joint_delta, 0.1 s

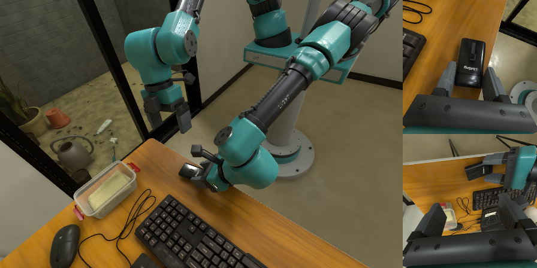R joints -14 65 53 -10 55 8, 838 -62 171, 17 24 -96, -17 96 21, 94. L joints -3 79 39 35 55 85, 846 36 26, 17 -75 -64, -98 -22 0, 48. Camera 1068 278 526, -50 -50 -71, -62 77 -10

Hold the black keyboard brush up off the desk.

R500520475503505496500 L495466528498497486490
